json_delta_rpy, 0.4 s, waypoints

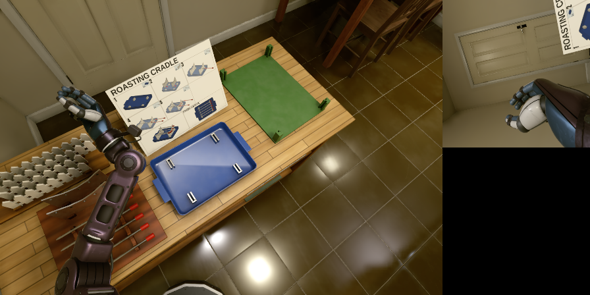R 521 -532 1249, 67 15 73, 59 -70 -40, 18, tips 13 24 104, 20 55 105, 5 55 105, -8 34 56, -18 33 50. Base. Camera 104 -372 1695, 12 -40 -91, -91 -41 6

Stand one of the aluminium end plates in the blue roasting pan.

{"arm": {"position": {"x": 34.0, "y": 32.3, "z": -85.3}, "rotation": {"roll": -41.4, "pitch": 33.4, "yaw": -15.8}, "thumb": {"thumb_x": -0.3, "thumb_y": -0.5, "thumb_z": 0.3}, "index": {"index_x": 0.0, "index_y": 0.0, "index_z": 0.4}, "middle": {"middle_x": 0.0, "middle_y": -0.2, "middle_z": 0.3}, "ring": {"ring_x": -0.1, "ring_y": -0.2, "ring_z": -0.3}, "little": {"little_x": 0.3, "little_y": 0.0, "little_z": 0.1}}}
